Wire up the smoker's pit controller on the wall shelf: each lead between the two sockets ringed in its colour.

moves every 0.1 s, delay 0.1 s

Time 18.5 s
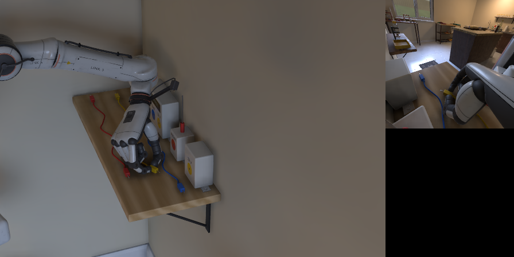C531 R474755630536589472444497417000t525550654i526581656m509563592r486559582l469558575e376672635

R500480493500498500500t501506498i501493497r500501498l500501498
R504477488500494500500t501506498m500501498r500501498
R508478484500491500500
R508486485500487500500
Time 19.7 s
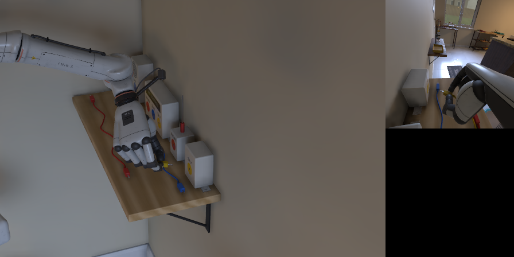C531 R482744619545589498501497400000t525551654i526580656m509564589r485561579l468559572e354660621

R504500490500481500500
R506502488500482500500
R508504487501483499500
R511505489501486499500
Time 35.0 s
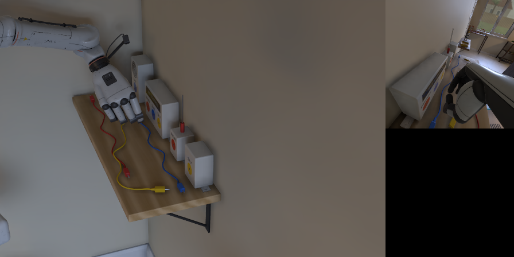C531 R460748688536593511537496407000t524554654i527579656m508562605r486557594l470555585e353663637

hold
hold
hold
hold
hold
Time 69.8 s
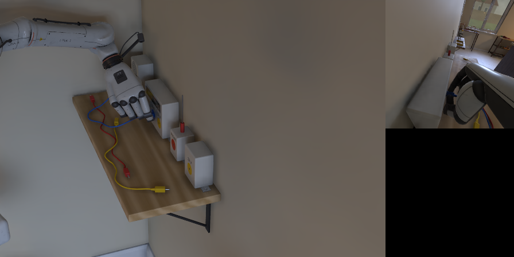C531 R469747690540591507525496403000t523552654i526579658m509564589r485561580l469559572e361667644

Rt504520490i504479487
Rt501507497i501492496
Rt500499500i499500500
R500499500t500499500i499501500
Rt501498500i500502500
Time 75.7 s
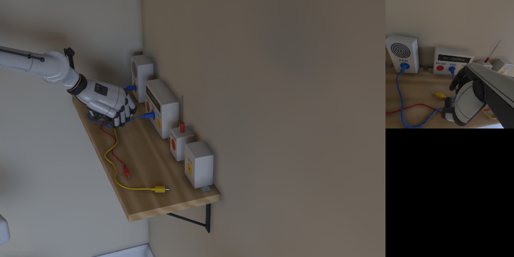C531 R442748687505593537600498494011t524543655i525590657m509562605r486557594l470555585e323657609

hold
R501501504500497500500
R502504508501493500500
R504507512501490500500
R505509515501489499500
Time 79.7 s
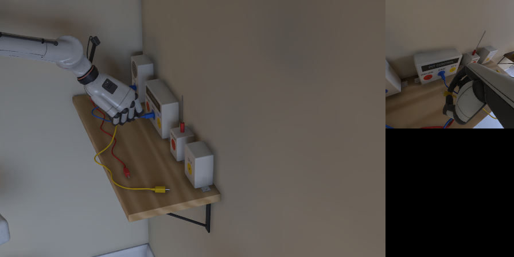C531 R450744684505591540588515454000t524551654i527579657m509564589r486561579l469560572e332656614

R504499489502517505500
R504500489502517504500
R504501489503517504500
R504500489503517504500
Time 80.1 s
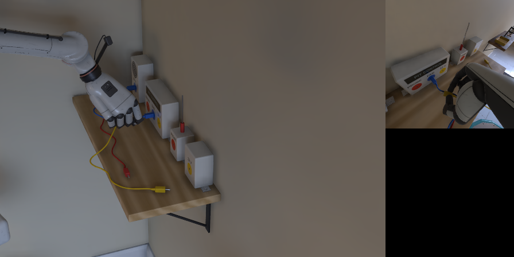C531 R452744679510590542572523434000t524551654i527579657m509564589r486561579l469560572e335657616

R506500489504517504500
R509502491504516503500
R513503492504516503500
R515504494504516503500
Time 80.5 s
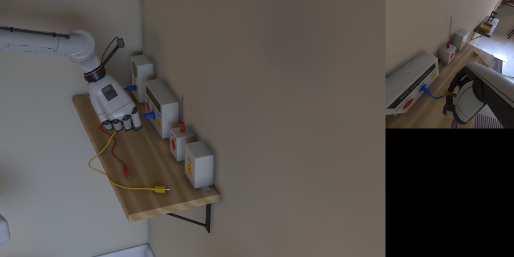C531 R455745676515588544554530421000t524551654i527579657m509564589r486561579l469560572e338657618

R517505495503515502500
R516504497502511501500
R514503500502507500500
R509501501501503500500
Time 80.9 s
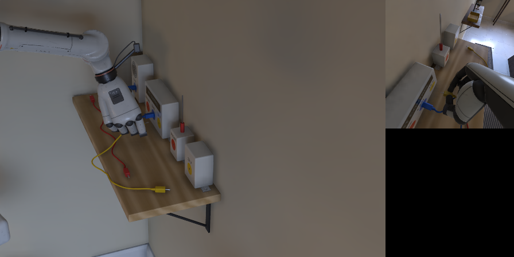C531 R464747674522587545533537413000t524551654i527579657m509564589r486561579l469560572e347658623

R505500501
Rt503515494i502485492
Rt502510496i501489494m500500499
Rt501507497i500492496
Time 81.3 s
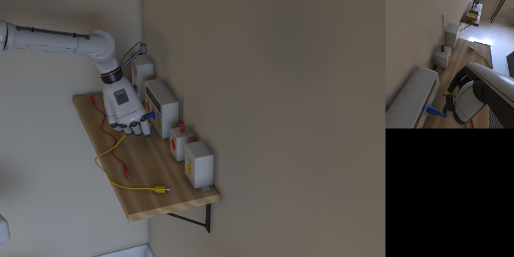C531 R466747675523587545532537413000t524551654i528579657m509564589r486561579l469560572e349659624

hold
Rt502508497
hold
hold
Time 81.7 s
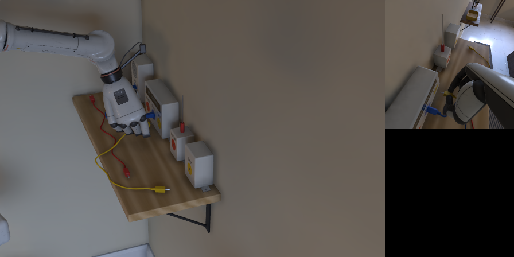C531 R466747675523586545532537413000t524550654i526579657m509564588r486561579l469560572e349659624

R503499499
R506499499
R505499500
R504499501
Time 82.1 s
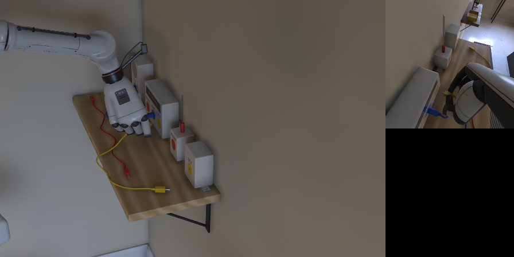C531 R468747675523587545532537413000t524550654i526579657m509564588r486561579l469560572e350659625

R504499501
R504499500
R503499500
R503499501
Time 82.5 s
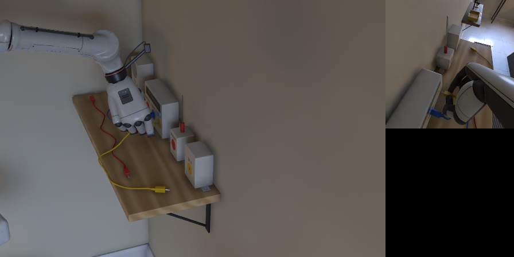C531 R469747675523587545532537413000t524550654i526579657m509564588r486561579l469560572e352660625

R503499501
R503499501
hold
Rt501509496i502491495m500500501
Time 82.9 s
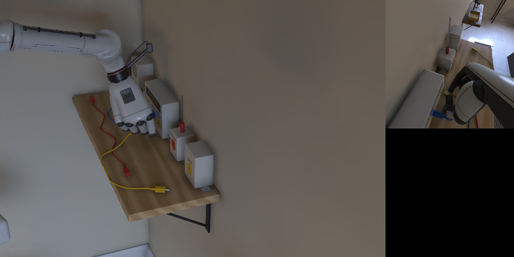C531 R471747676523587545532537413000t524550654i526579657m509564588r486561579l469560572e353660626

Rt501510496i502489494
Rt501512495i502488493
Rt502516493i503484491
R500499500500502500500t503520490i504481488
R500499501500504501500t503518492i504482490
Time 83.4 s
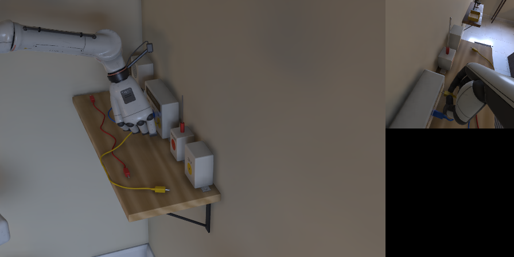C531 R471747676523586545532537413000t523551654i526579657m509564589r486561579l469560572e353660626

R500499501500503501500t502515493i503484491m500500499
Rt503518492i504482489
R501499501t504520490i505480487
Rt504523488i505477485
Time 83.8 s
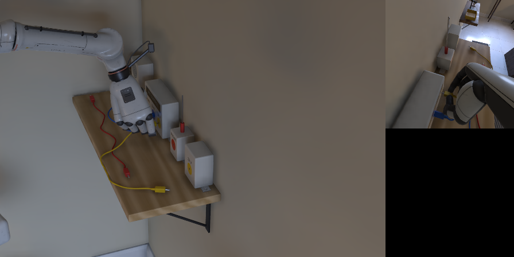C531 R471747676524587544528537411000t523551654i526579657m509564588r486561579l469560572e354660627

Rt505525486i506475483m500500501
R501499501500500500500t505526485i506474482
R502499502500501500500
R503499502499502501500
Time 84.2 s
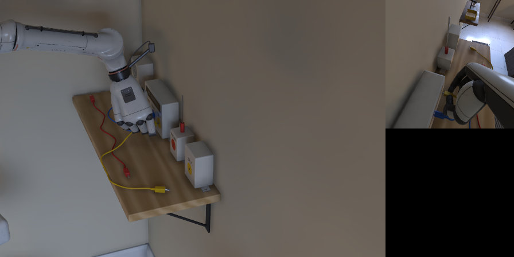C531 R471747676524587544527537411000t523551654i526579657m509564589r486561579l469560572e355661627

R503499502499503501500
R504500503500503501500
R505500503
R506499503500501500500
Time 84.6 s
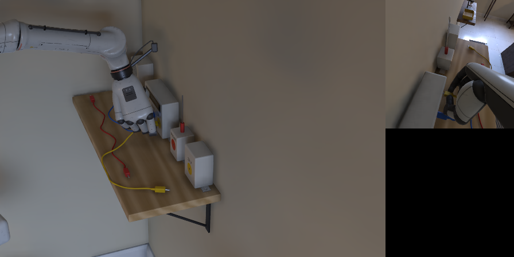C531 R472747677524587542522537410000t522551654i526579657m509564589r486561579l469560572e357662629

R506500503
R505500503
R505500503
R505499502
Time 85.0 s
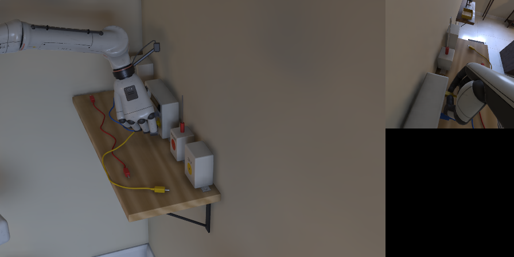C531 R473747677525587542521537410000t521551654i526579657m509564589r486561579l469560572e358662629

hold
R504498502
R502498501
R501499501
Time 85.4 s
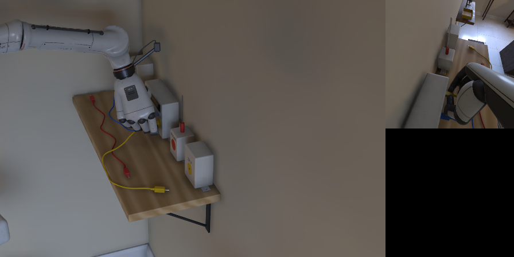C531 R473747677525587542521537410000t521551654i526579657m509564589r486561579l469560572e358662629

R501499501
hold
R501499501
hold
Rt505520490i504480487
Rt502507497i502493496
Rt500499500i499500500
Rt499498500i499501500
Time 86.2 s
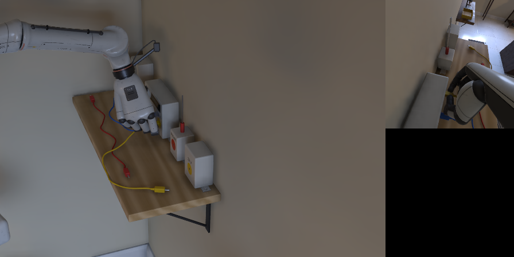C531 R473747677525587542521537410000t521551654i527580657m509564589r486561579l469560572e358662629

Rt500497500i499502500
Rt500498500i500502500
Rt501495500i499507499m500499502r500499502l500499502
Rt502494501i499508499m500499508
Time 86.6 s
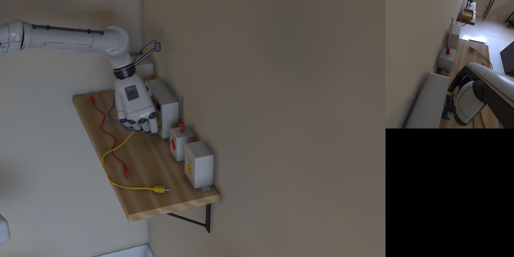C531 R474747678525587542522537410004t521548654i525583658m509564589r486561579l469560572e358662629

R499499499t502497501m500497510r500497508l501497507
Rt502499501i500502500m500499510r500498505l501498504
Rm499500507r500496506l501498507
R499499499t501500500m500500503r500498505l501499506
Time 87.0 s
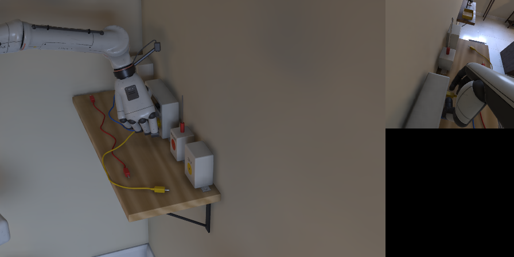C531 R474747678525587542522537410011t523544655i525590657m509561601r486558586l469557578e358662629

R498499499m500500503l501499505
Rr500500503
R498499499r500501502
R497497499r500501502l500500501
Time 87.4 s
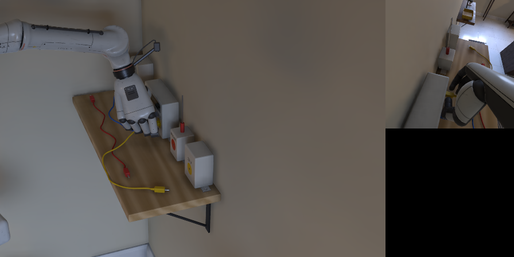C531 R473747678525587542522537410011t524544655i525590657m509561605r486556592l470555584e358662629

R496495499
R494490497500499500500
R490486495500498501500
R484484493500496500500
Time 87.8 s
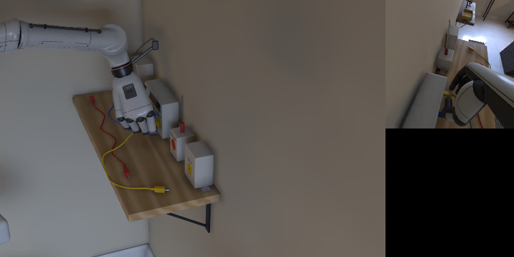C531 R471744677524588542523537410011t524544655i525590657m509561605r486557593l469555585e355661627

R480486493500494500500
R483491494500494500500
R488494495500496500500
hold
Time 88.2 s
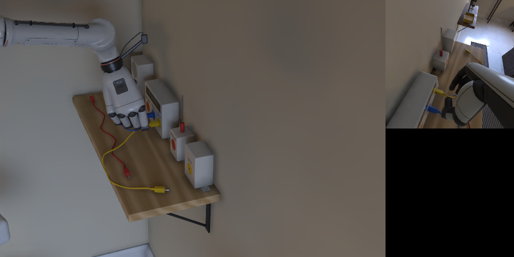C531 R464739674521587544530537412011t524544655i525590657m509561605r486557593l469555585e347658623

hold
hold
hold
hold
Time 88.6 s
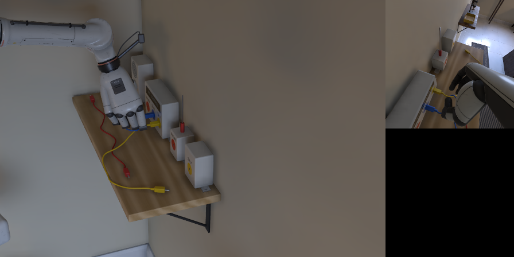C531 R463739674520587544530537412011t524544655i525590657m509561605r486557593l469555585e347658623

R498500497499503500500
R497500494498506500500
R496501491497510499500
R495502488496515499500
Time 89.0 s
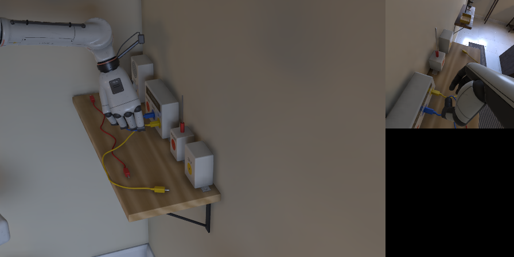C531 R463739671525588539522534409011t524544655i525590657m509561605r486557593l469555585e347658623

R494503486495517499500
R494503485495518499500
R494504485495518500500
R495504486494518500500
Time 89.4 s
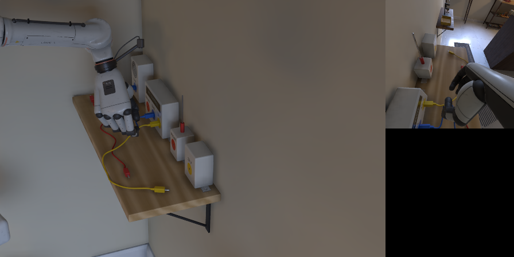C531 R461741664535590525498528404011t524544655i525590657m509561605r486557593l469555585e349659625

R495504485494519500500
R495504485495519501500
R495503485495518502500
R495503485494518502500
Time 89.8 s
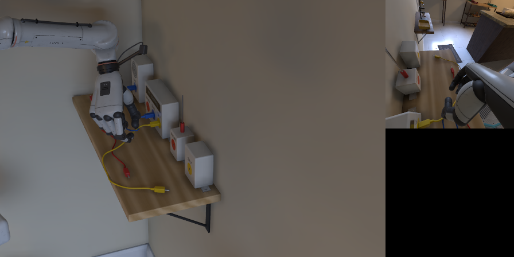C531 R459742657539592510474521406011t524544655i525590657m509561605r486557593l469555585e353660628

R495504485495518502500
R496504485495518502500
R496504484495519502500
R495504485495519503500
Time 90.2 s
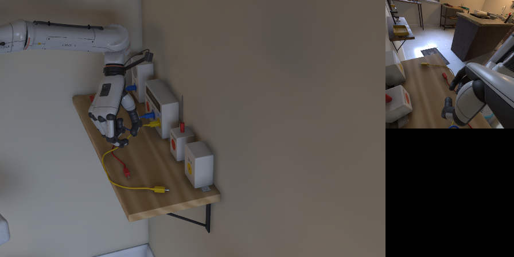C531 R457744649536593490445513417011t524544655i525590657m509561605r486557593l469555585e362664633

R495503485496518503500
R496503484496518503500
R496504484496518504500
R496504484496518504500
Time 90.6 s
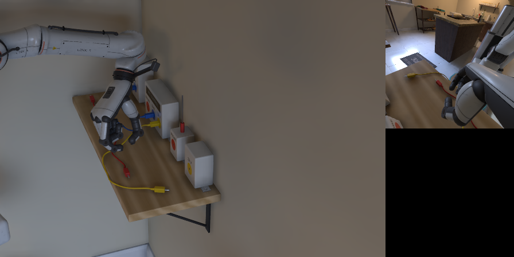C531 R455746642527593476424505435011t524544655i525590657m509561605r486557593l469555585e370669635

R496503484496518504500
R496503485497517504500
R496503490498512503500
R497502493499508502500
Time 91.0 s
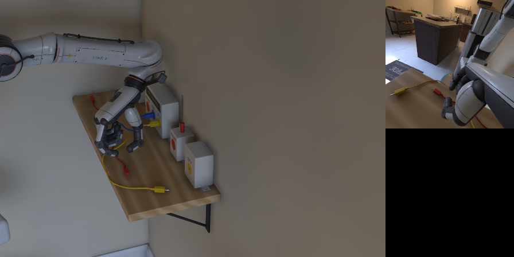C531 R453747635515593466411498455011t524544655i525590657m509561605r486557593l469555585e378673635

R498500496499504501500
hold
hold
hold
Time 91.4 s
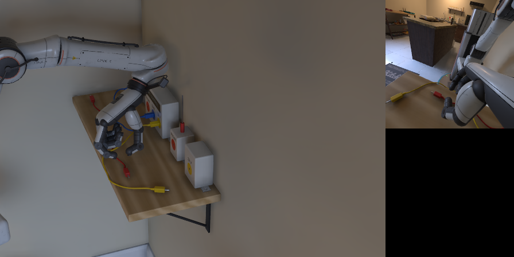C531 R453748634513593465409497458011t524544655i525590657m509561605r486557593l469555585e380674635

hold
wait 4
R500501495
R501503490
R504506485
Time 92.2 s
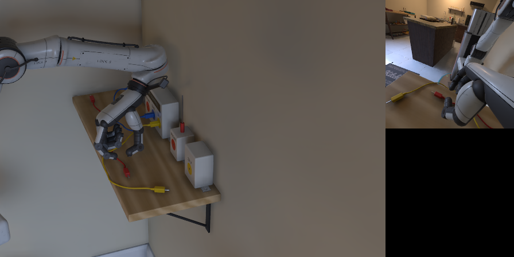C531 R453748633513593465409497458011t524544655i525590657m509561605r486557593l469555585e380674634

R505508482
R504509486
R502509491
R500509497
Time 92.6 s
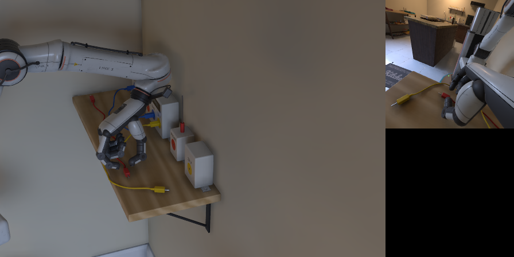C531 R456753627513593465409497458011t524544655i525590657m509561605r486557593l469555585e381674632

R499508499
R499506500
R499504499
hold
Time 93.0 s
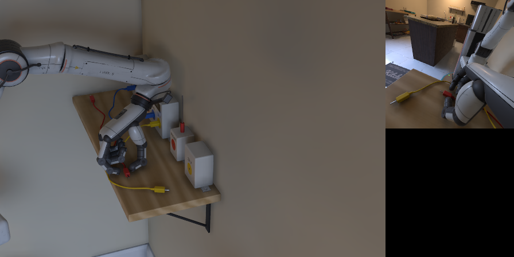C531 R456756627513593465409497458011t524544654i525590657m509561605r486557593l469555585e382675633

Rt500499500
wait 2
Rt500505501i500495500
hold
Rt500504500i500495500
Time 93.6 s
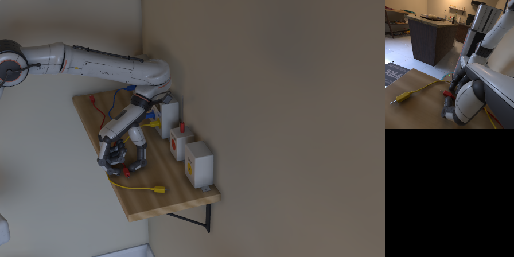C531 R456756627513593465409497458006t524547655i525587657m509561605r486557593l469555585e382675632

Rt500503500i501494500
hold
Rt500503500i501494500
Rt500499499i500499499
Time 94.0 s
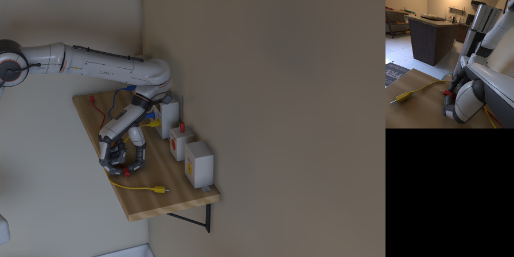C531 R456756627513593465409497458001t525549655i526581658m509561605r486557593l469555585e382675632

Rt500501499i500497498m500500499r500500499l501500499
Rt501504498i501495497m500500496r500500496l501501496
Rt500503498i500497498m500500495
Rt500504499i500497499m500500495r500500496l501501496
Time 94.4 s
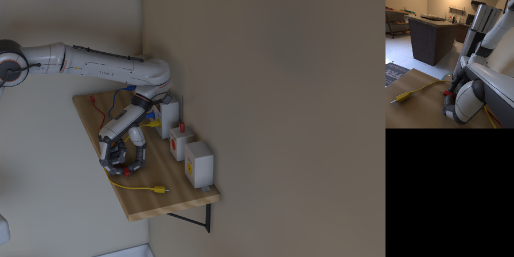C531 R456756626513593465409497458000t525549654i526580656m509562601r486557590l470556581e382675632

Rm500500495r500500496l501501496
Rm500500496r500501496
Rm500500496r500501496l500501497
hold
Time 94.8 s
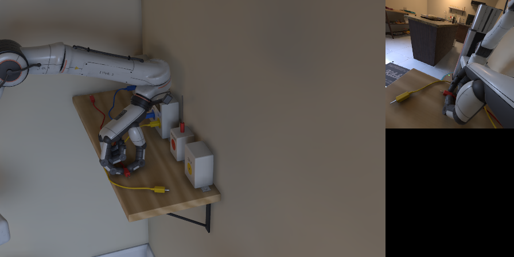C531 R456756626513593465409497458000t524550654i526580657m509562595r486557585l470557577e382675632

R499498500t501505498i501495497m500501497r499502498l500501498
R499495500t501507497i501493496m500501497r499502498l500501498
R501489501500499500500m500501497r499501497l500501497
R504482503500498500500i501493497m500501497r500501497
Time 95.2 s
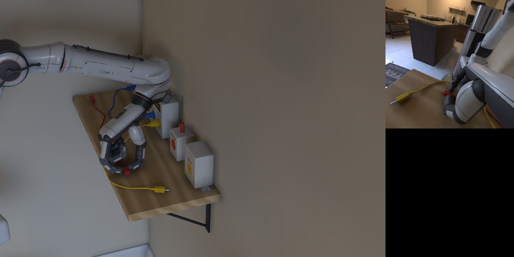C531 R456754627513593465409497458000t524550654i526580656m509563591r486559582l469559574e381675633

R507478505500495500500r500502498
R510478508500491500500t501508497i501492497
R511483509500487500500t501509496i502491495
R509490508500483500500t502511495i502489494r499501499l500500499
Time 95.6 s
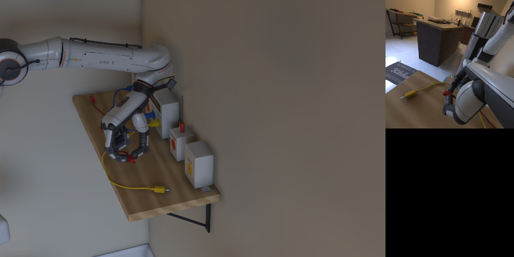C531 R460745630517593468416497446000t524550654i526579657m509564590r486561580l469559573e380674634

R506495505500481499500t502510496i502490495m500501499
R504498504500482499500t502511496i502489495
R503499503500481500500t502513495i503488494
R504499503500481500500t502514494i503486493
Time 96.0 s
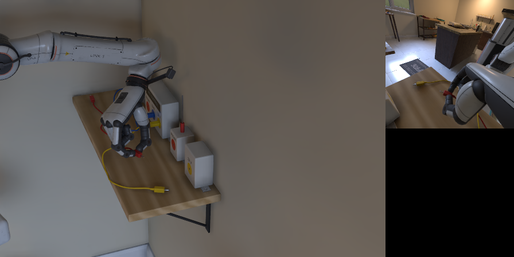C531 R463745633526593474435497424000t524551654i527579657m509564589r485561579l468559572e374670634

R504498503500481499500t502516492i502485491
R504499503500481499500
R503499503500481500500
R503499503500481500500
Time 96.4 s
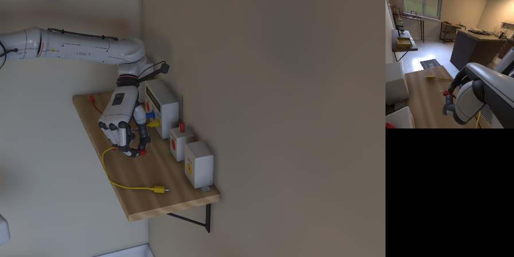C531 R466745635532593482459497409000t524551654i526579657m509564589r485561579l468559572e365665632

R504498503500482500500
R504498503500481500500
R504499503501481499500
R504499502501481499500
